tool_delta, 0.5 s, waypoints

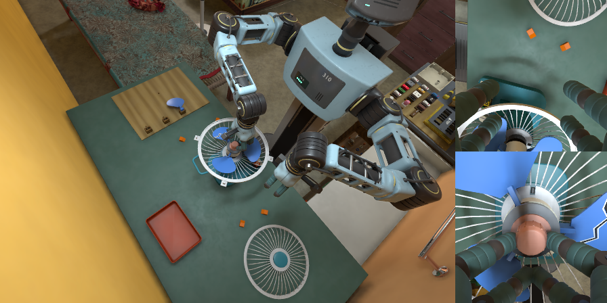R 126 725 396, 0 100 1, -58 0 81, 20, tips 18 -18 130, 19 18 130, -19 6 131, -19 -4 131. L 234 641 216, 0 100 0, -69 0 -72, 55, tips 19 35 131, 19 -36 131, -19 -36 131, -19 36 131. Base. Camera 971, 10 89 43, 99 -11 0

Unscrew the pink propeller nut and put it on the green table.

R509516500500501387484t500531482i500456468m500458460r500542460 L500500500500500500501t500500500i500500500m500500500r500500500 B500500500
